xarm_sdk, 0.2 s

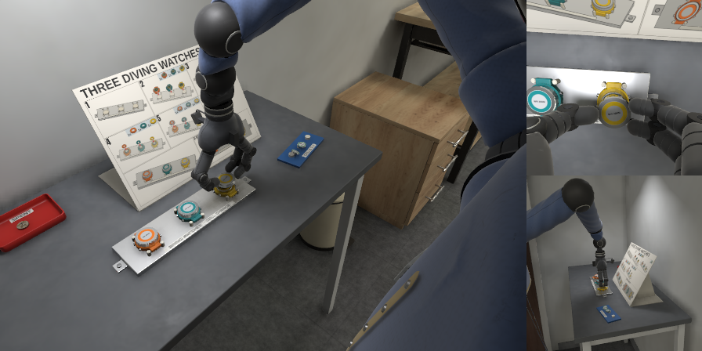R 625 -145 933, 0 0 -100, -1 -100 0, 36, tips 0 -31 159, 15 28 161, -15 28 160. Base. Camera 109 281 1511, 51 -56 -65, -74 -68 0
arm.set_servo_cartesian([625.2, -144.8, 933.4, -179.8, 0.2, -0.3])
arm.set_gripper_position(203)
arm.move_thumb(0.0, -31.1, 159.1)
arm.move_index(15.2, 27.5, 160.5)
arm.move_middle(-15.2, 28.1, 160.5)
base.move(0.0, 0.0, 0.0)

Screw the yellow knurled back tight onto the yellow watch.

arm.set_servo_cartesian([628.9, -143.7, 927.2, -179.7, -0.2, -0.3])
arm.set_gripper_position(122)
arm.move_thumb(0.0, -21.2, 154.1)
arm.move_index(15.2, 20.0, 157.5)
arm.move_middle(-15.2, 20.1, 157.4)
base.move(0.1, 0.1, 0.0)
